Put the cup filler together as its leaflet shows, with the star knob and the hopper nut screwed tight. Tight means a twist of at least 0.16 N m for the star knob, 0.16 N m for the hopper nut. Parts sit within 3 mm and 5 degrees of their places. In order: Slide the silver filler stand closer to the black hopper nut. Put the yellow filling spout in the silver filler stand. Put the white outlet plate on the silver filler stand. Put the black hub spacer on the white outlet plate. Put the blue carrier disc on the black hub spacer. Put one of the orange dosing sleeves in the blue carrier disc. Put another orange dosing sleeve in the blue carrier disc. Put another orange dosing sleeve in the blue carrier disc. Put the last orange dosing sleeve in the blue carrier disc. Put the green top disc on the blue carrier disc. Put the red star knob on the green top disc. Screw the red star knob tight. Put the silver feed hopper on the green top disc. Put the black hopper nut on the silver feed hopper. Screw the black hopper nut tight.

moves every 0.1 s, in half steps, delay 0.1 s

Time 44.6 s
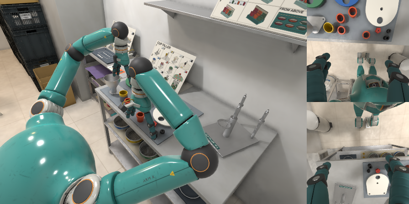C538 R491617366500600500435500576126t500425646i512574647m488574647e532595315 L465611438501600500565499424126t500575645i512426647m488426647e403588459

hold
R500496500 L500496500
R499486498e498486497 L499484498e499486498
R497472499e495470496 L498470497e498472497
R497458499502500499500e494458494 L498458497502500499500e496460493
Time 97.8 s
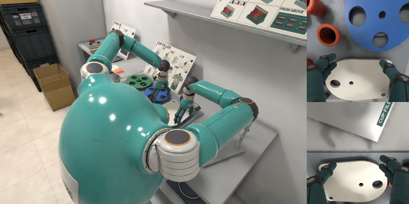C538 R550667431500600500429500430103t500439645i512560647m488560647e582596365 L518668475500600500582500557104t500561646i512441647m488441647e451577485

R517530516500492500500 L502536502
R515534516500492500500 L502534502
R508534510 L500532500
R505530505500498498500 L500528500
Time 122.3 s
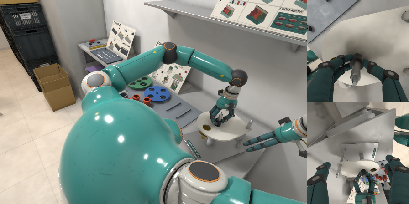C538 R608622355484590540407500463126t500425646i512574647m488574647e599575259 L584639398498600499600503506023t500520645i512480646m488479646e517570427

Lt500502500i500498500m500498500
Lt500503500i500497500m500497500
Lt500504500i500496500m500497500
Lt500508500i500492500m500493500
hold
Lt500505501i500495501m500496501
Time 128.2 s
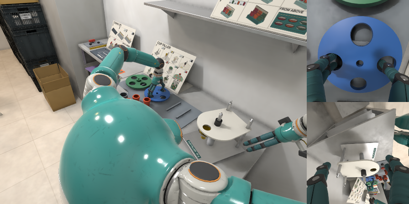C538 R608622355484590540407500463126t500425646i512574647m488574647e599575259 L512678506500600500576500565100t500559646i512442647m488442647e458589464

Lt500491500i500507500m500509500
Lt500488500i500511500m500512500
Lm500512500
Lt500493499i500511499m500512500
Lt500506500i500499500m500501500
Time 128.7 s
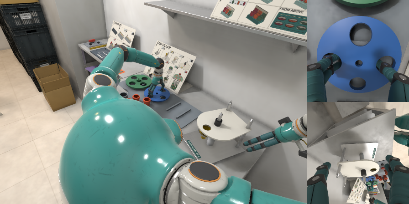C538 R608622355484590540407500463126t500425646i512574647m488574647e599575259 L513678506500600500576500565082t500550646i512450647m488452646e458589464

Lt500492500i500509500m500510500
Lt500475498i500518499m500519498
Lt500464495i500528497m500529496
hold
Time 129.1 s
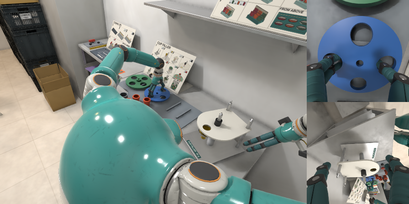C538 R608622355484590540407500463126t500425646i512574647m488574647e599575259 L513678506500600500576500565077t500550646i512455647m488456646e458589464

Lt500461492i500531495m500533494
Lt500461491i500531494
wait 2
L500474498
L506446493500502500500
L517424479500504500500
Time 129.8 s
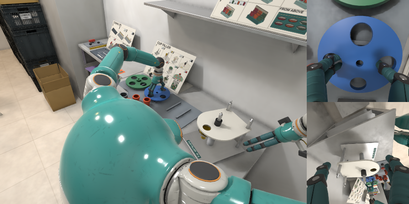C538 R608622355484590540407500463126t500425646i512574647m488574647e599575259 L513672505500600500576500565077t500549645i512455647m488456646e457586464

L527418459500504500500
L541426439500506500500
L551442425500506500500e509458494
L554456417500506502500e520464492
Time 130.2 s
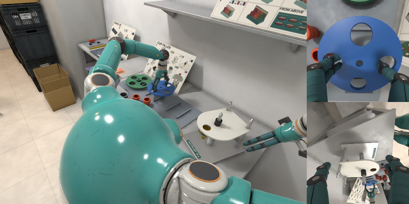C538 R608622355484590540407500463126t500425646i512574647m488574647e599575259 L521657493500600501579499562077t500549645i512455647m488456646e456577463

L555458415500508502500
L557458414498508500500
L555460413498506500500
L557460416500506500500
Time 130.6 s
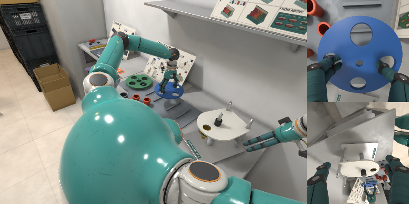C538 R608622355484590540407500463126t500425646i512574647m488574647e599575259 L533649474500600500582500557077t500549645i512455647m488456646e462571461

L558458416500508500500
L557460414498508500500e548474484
L555460413498508500500
L555458415500508500500
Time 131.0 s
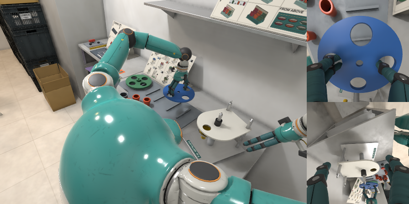C538 R608622355484590540407500463126t500425645i512574647m488574647e599575259 L545640456500600500585500553077t500549645i512455647m488456646e472566458

L557458416500506500500
L557458416500506500500
L557460416498508500500
L557460414498508500500
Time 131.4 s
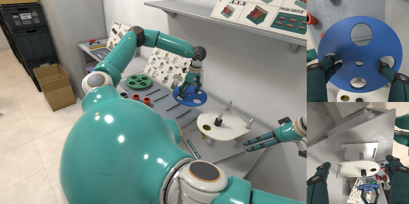C538 R608622355484590540407500463126t500425645i512574647m488574647e599575259 L557631437500600500588500548077t500549645i512455647m488456646e485562452

L557460416500506500500
L555460413500506500500e562476450
L555458413500508498500
L557458416500508498500
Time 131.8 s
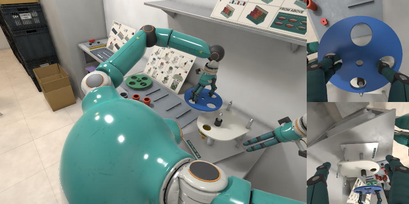C538 R608622355484590540407500463126t500425646i512574647m488574647e599575259 L569622418500600500590500543077t500549645i512455647m488456646e498557441

L557462416500508500500
L554476417500506500500
L549494424500506500500
L531520449498506500500
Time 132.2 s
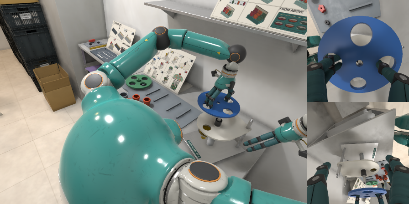C538 R608622355484590540407500463126t500425646i512574647m488574647e599575259 L579617402500600500592500539077t500549645i512455647m488456646e508556431

L515536479
L505530497
L500510500500500498500
hold
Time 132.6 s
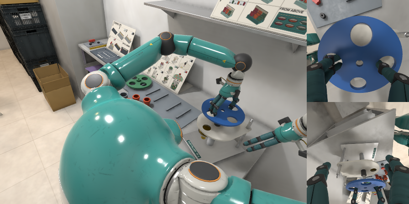C538 R608622355484590540407500463126t500425646i512574647m488574647e599575259 L583623398500600500593500537077t500549645i512455647m488456646e514560426

hold
hold
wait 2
L500500500
hold
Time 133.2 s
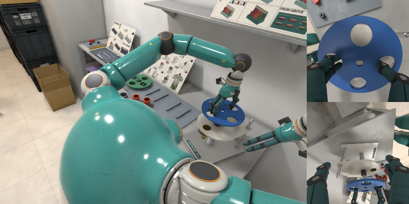C538 R608622355484590540407500463126t500425646i512574647m488574647e599575259 L583623397500600500593500537077t500549645i512455647m488456646e514560426

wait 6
L500506500
L500512502500500502500
L500514502
L500514500
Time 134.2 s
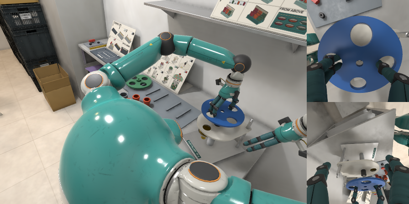C538 R608622355484590540407500463126t500425646i512574647m488574647e599575259 L583624398499600500593501537077t500549645i512455647m488456646e514561426

L498512498
L498510500
L500508500
L500508500
